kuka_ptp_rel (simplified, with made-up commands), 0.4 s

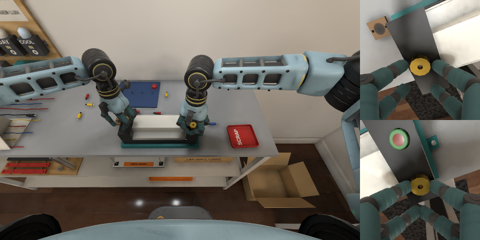R joints 97 26 -102 105 -81 79 8, 403 -39 911, -10 3 -99, -37 -93 0, 18, tips 18 -17 130, 19 18 130, -19 5 127, -19 -6 127. L joints 95 53 -101 110 -86 87 -56, 430 214 912, -10 4 -99, -38 -93 0, 29, tips 19 23 131, 19 -23 131, -19 -22 131, -19 22 131. Torso joints 673. Base. Head 0 55. Camera 126 2 1362, 57 0 -82, 0 -100 0

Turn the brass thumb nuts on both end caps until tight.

R: PTP_REL {A1 0.07, A2 0.25, A3 -0.11, A4 0.08, A5 -0.29, A6 -1.53, A7 14.91}
R: GRIP(3.9)
L: GRIP(29.0)
